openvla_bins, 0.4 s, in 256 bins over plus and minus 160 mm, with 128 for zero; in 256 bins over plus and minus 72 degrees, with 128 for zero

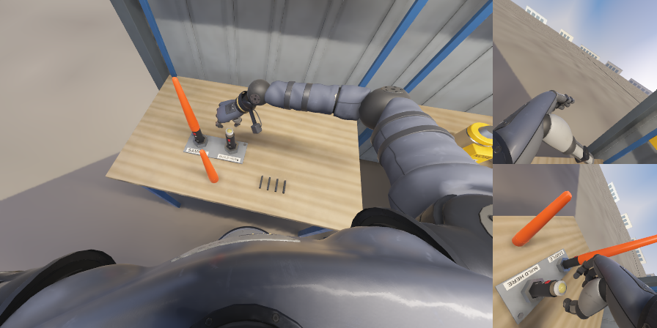R -71 -155 703, -4 16 99, -99 11 -6, 27, tips 14 18 124, 14 76 125, 6 44 69, -10 41 61, -21 39 54. L -503 -157 231, 2 -69 73, 100 4 1, 96, tips 15 12 123, 21 -106 124, 4 -106 125, -13 -107 122, -28 -104 102. Base. Head -8 64. Camera 747, 0 -44 -90

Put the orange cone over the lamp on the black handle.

128 120 111 128 128 128 74 128 128 128 129 128 128 128 127 131 128 128 131 129 128 129 128 128 128 128 128 128 255 128 128 128 128 128 128 128 128 128 128 128 128 128 128 128 128 128 128 128 128
